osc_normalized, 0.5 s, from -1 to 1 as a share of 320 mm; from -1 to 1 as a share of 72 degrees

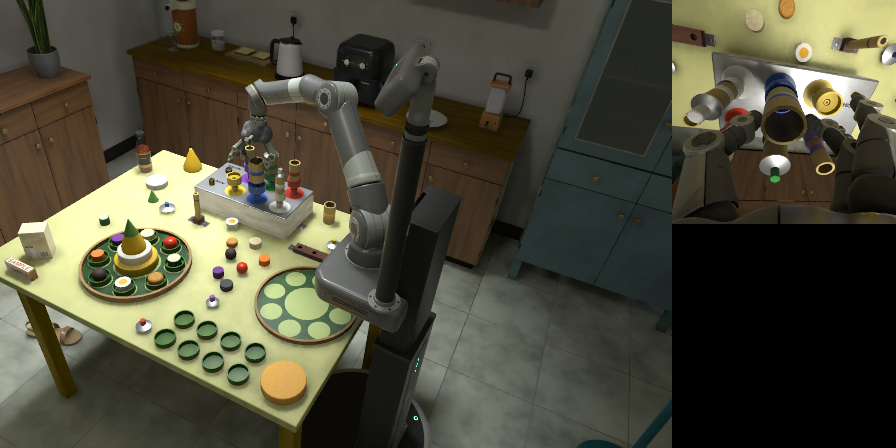R 674 -272 1123, 6 1 -100, 98 16 6, 54, tips 0 -40 176, 30 95 176, 0 37 178, -30 96 176. Base. Camera -352 1101 2133, 35 -72 -60, -87 -49 8

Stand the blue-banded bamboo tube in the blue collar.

[0.003, 0.000, -0.020, 0.001, 0.004, -0.003, 0.48, 0.000, 0.000, 0.000, 0.000, 0.000, 0.000, 0.000, 0.000, 0.000, 0.000, 0.000, 0.000, 0.000, 0.000, 0.000]
